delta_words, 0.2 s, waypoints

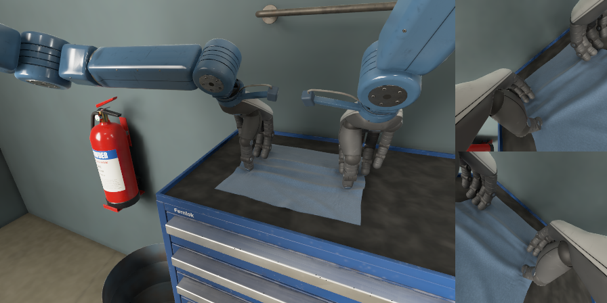R 260 322 537, 1 100 1, 35 -1 94, 38, tips 21 38 176, 30 98 178, 6 98 178, -17 98 173, -39 102 155. L 61 321 638, 1 100 0, -51 0 -86, 56, tips 22 -28 176, 29 -105 178, 6 -105 178, -18 -106 173, -39 -109 155. Camera 1303, -2 43 90, 100 4 0

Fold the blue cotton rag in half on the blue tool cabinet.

R down 4 away 1 tipaway 1 open 2t500498501i500498500m500497500r500497500l500497500 L down 4 away 1 tipaway 0 close 3t500498500i500503500m500503500r500504500l500502500
